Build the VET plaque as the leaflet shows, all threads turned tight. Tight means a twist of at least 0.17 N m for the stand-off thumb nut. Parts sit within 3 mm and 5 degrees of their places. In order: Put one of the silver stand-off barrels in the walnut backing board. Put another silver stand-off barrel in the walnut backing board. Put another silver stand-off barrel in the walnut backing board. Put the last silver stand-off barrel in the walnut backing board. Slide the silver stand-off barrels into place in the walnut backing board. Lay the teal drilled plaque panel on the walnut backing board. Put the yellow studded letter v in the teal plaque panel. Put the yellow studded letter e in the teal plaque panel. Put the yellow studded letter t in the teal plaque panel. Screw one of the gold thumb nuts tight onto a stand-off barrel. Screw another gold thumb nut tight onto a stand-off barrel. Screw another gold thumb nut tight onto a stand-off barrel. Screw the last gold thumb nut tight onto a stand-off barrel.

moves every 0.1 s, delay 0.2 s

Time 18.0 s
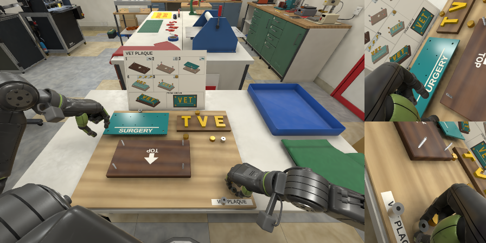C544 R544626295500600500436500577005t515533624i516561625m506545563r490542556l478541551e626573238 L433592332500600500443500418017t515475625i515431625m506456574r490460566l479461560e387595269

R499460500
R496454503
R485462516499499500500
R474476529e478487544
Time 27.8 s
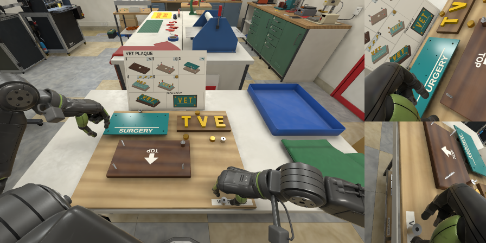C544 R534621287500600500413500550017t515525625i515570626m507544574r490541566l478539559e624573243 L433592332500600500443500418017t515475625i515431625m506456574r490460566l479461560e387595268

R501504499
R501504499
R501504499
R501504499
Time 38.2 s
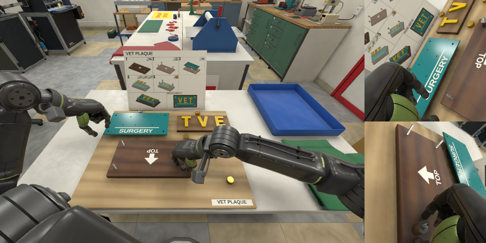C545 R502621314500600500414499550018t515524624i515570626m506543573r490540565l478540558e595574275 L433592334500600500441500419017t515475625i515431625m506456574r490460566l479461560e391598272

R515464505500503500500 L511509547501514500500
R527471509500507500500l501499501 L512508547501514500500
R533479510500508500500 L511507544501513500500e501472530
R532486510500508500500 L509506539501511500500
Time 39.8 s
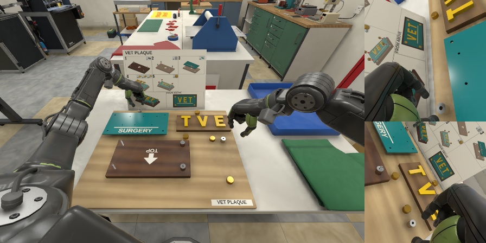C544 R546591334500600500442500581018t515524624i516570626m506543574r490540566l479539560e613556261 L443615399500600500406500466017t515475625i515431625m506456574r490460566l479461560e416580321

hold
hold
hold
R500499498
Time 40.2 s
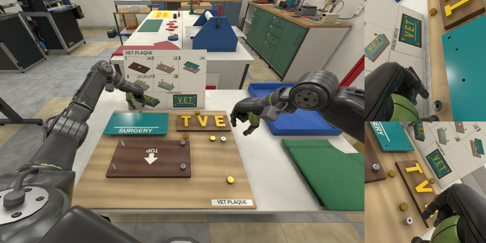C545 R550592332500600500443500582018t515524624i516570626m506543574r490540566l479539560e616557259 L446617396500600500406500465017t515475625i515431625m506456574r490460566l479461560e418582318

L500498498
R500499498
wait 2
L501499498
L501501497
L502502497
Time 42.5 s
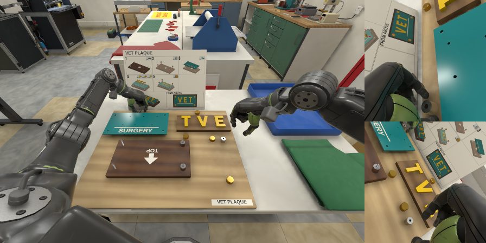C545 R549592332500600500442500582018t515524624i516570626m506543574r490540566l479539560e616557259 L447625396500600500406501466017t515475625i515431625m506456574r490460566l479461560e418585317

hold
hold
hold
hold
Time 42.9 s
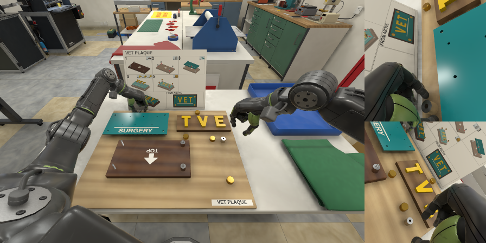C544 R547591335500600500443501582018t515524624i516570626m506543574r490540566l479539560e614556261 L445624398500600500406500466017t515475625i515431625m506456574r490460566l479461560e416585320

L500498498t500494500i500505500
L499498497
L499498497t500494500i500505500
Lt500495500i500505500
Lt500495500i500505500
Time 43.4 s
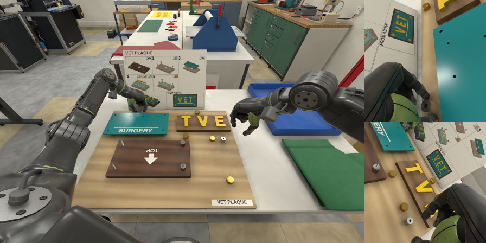C545 R549592332500600500442500582018t515524624i516570626m506543574r490540566l479539560e616557259 L447625395500600500406500466011t515471625i515434625m506456574r490460566l479461560e418585316

Lt500498500i500505500
Lt500497499i500504499
Lt500492497i501508497m500500497r500500498l500500498
Lt501489496i502509496r500500497l501500497
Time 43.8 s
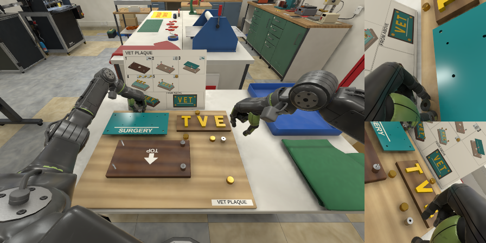C545 R549592332500600500442500582018t515524624i516570626m506543574r490540566l479539560e616557259 L447624395500600500406500466006t515468625i515438626m506456574r490460566l479461560e418585316

Lm500500497r500500497
Lt501489497i502510497m500500497r500500497l501499497
Lm500500497r500500497
Lm500500497r500500497l500500498
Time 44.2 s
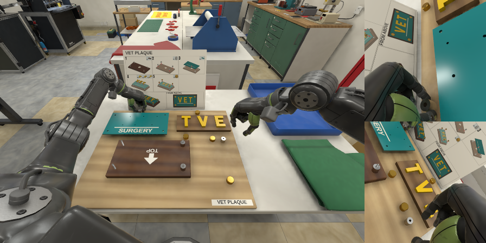C545 R549592332500600500442500582018t515524624i516570626m506543574r490540566l479539560e616557259 L447625395500600500406500466005t515467624i516439625m506456572r490460563l479461557e418585316

Lm500500497r500500497l500500498
hold
Lm500500497r500499497l500499498
L500496498
L500486498m500500497l500499498
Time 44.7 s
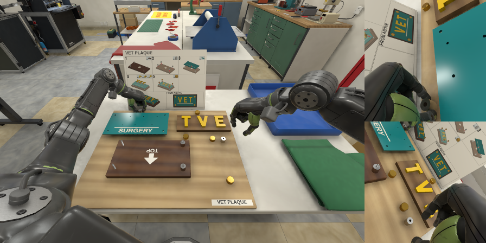C545 R549592332500600500442500582018t515524624i516570626m506543574r490540566l479539560e616557259 L447625395500600500406500466005t515466624i516438625m506456567r490460559l479460553e418585316

L501475499
L501462498m500499498r499499499l500499499
L500455494
L499460480
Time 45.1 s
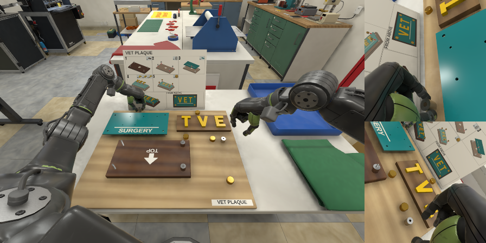C544 R547591334500600500443500582018t515524624i516570626m506543574r490540566l479539560e614556261 L444619398500600500406500466005t515466624i516438625m506456564r490459557l478459551e415583320

L498472464r500498499
L496485453500499500500
L495495449
L496499447499500499500
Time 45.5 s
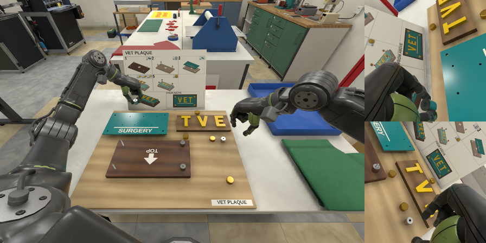C544 R547591334500600500443500582018t515524624i516570626m506543574r490540566l479539560e613556261 L444603389500600500406500466005t515466624i516438625m506455563r490458556l478458551e407581316

L498499447e469503461
L498499447e479512462
L497500447
L496500447
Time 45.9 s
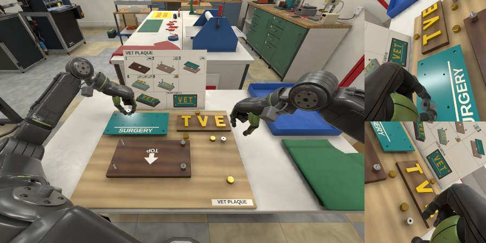C545 R550592332500600500442500582018t515524624i516570626m506543574r490540566l479539560e616557259 L445602365500600501406500466005t515466624i516438625m506455563r490457556l478458551e394583296

L496499446
L496499447
L497500448
L497500449499499500500e500517462
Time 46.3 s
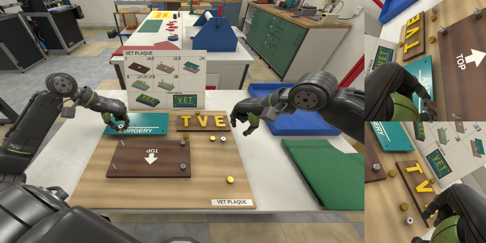C545 R550592332500600500442500582018t515524624i516570626m506543574r490540566l479539560e616557259 L443603342500600501406500466005t515466624i516438625m506455563r490457556l478458551e390593280

L497501453e494505458
L497505465e496503466
L498508480e502506478
L500506491e503505489
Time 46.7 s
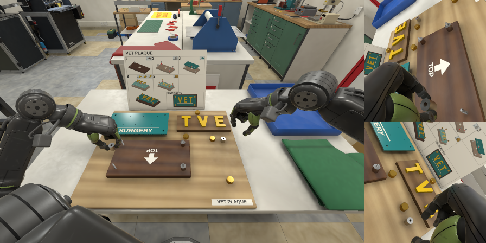C545 R550592332500600500442500582018t515524624i516570626m506543574r490540566l479539560e616557259 L442603321500600501406500465005t515466624i516438625m506455563r490457556l478458551e390600263

Le500501496
hold
hold
L500499498
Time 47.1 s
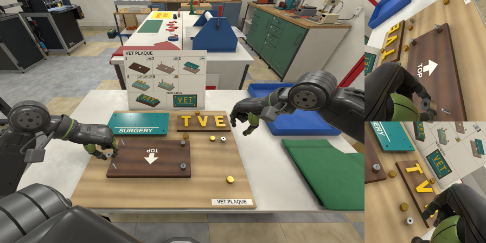C544 R550592333500600500442500582018t515524624i516570626m506543574r490540566l479539560e616557260 L441606316500600500406500465005t515466624i516438625m506455563r490457556l478458551e391602257

L500501497
L500503496
L500503496
L501503496
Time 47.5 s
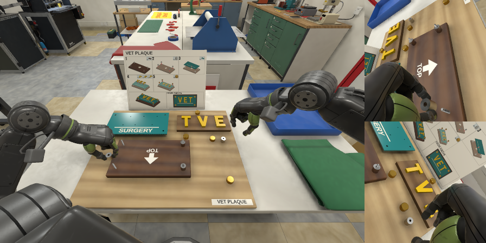C544 R550592332500600500442500582018t515524624i516570626m506543574r490540566l479539560e616557259 L441606315500600500406500465005t515466624i516438625m506455563r490457556l478458551e390602257

L501504497
L500504497
L500504498t502490497
L501504498
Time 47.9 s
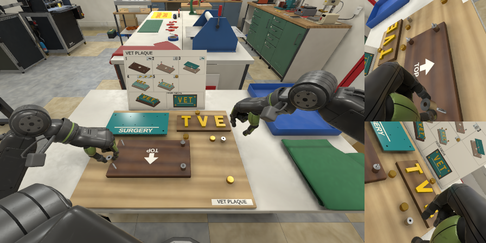C544 R550592332500600500442500582018t515524624i516570626m506543574r490540566l479539560e616557259 L441608314500600500406500465005t515466624i516438625m506455563r490457556l478458551e391603255

L501504499
L501504499
L500504499
L500504499
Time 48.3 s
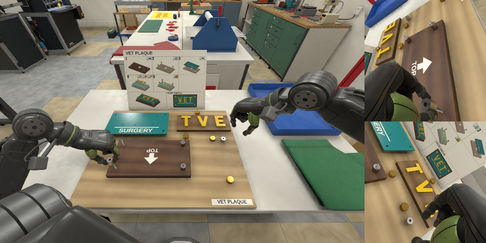C544 R550592332500600500442500582018t515524624i516570626m506543574r490540566l479539560e616557259 L441610314500600500406500465005t517467624i516438625m506455563r490457556l478458551e392604253

L501504499
L501504498
L500505498
L500505499
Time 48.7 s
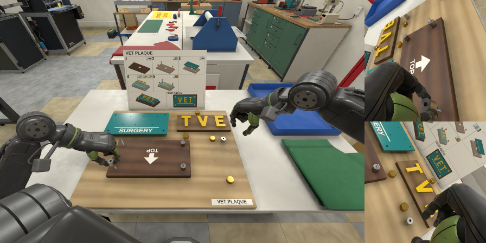C544 R549592332500600500442500582018t515524624i516570626m506543574r490540566l479539560e616557259 L441613314500600500406500465005t517466624i516438625m506455563r490457556l478458551e393605251

L501504499
L501504498
L500504498
L500504498
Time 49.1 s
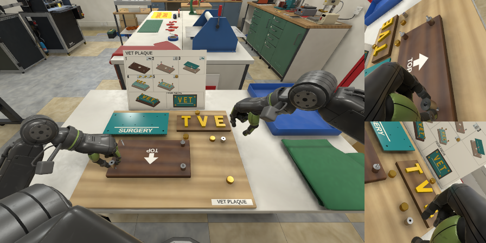C544 R549592332500600500442500582018t515524624i516570626m506543574r490540566l479539560e616557259 L441615314500600500406500465005t516466624i516438625m506455563r490457556l478458551e393605250

L501504498t500491498i501511497
L501504498
L500504499
L500504499
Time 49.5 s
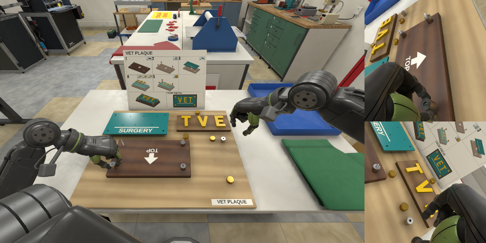C545 R549592332500600500442500582018t515524624i516570626m506543574r490540566l479539560e616557259 L441618314500600500406500465005t516466624i516438625m506455563r490457556l478458551e394606248

L500504499
L501503498
L501501498
hold
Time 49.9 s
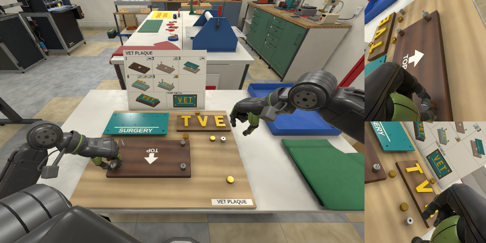C544 R549592332500600500442500582018t515524624i516570626m506543574r490540566l479539560e616557259 L441620314500600500406500465005t516466624i515438625m506455563r490457556l478458551e395607247

hold
Lt500495499i501506499
Lt500501500i500501500
Lt500502500i500498500
Lt500504500i500496500
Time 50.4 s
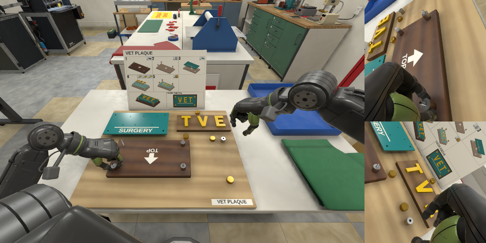C544 R549592332500600500442500582018t515524624i516570626m506543574r490540566l479539560e616557259 L441620314500600500406500465005t516466625i515438626m506455563r490457556l478458551e395607247

Lt500509500i500492500m500500502r500501502l500501501
Lt500507500m500503504r500503503l500500503
Lm500501506r500501505l500501503
Li500497499m500500506r500501503l501502506
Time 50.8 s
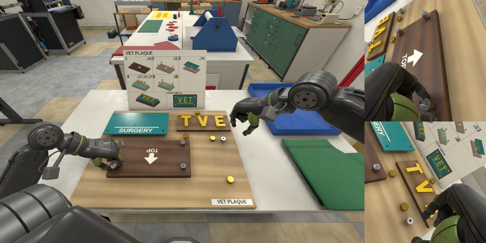C544 R549592332500600500442500582018t515524624i516570626m506543574r490540566l479539560e616557260 L441620314500600500406500465012t516471625i515434626m506455563r490457556l478458551e395607247

Lm500500506r500499505
Li500501500m500500505r500501505l500500503
Li500502500r500501505l500500502
hold
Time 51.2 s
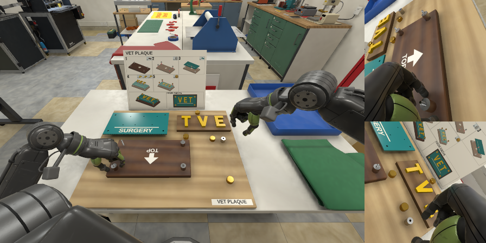C544 R549592332500600500442500582018t515524624i516570626m506543574r490540566l479539560e616557260 L441620314500600500406500465018t515476625i515428625m507456571r490459561l478461557e395607247

R505498499 L500493499m500500501
R513498499 L500482499
R522499499 L504470500l501500501
R530499498 L510460502
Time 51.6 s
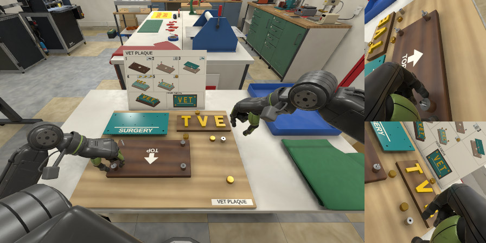C544 R550592332500600500442500582018t515524624i516570626m506543574r490540566l479539560e616557259 L441620314500600500406500465018t515476625i515430625m507457574r490460566l478461559e395607247

R535498498 L521464506500497500500
R538498499 L535478511500493500500
R540499499 L545490514500491500500
R541499499 L549496516501490500500
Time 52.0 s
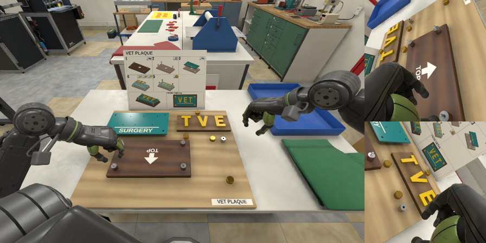C544 R562591332500600500442500582018t515524624i516570626m506543574r490540566l479539560e620558253 L446605315500600500407500464018t515476625i515430625m507457574r490460566l479461560e390601259

R535498499 L545499514501492499500
R527498499 L535499510501494499500
R521498498e504497493 L527499508501494499500e496467528
R519498498 L525499507501495499500e497459528
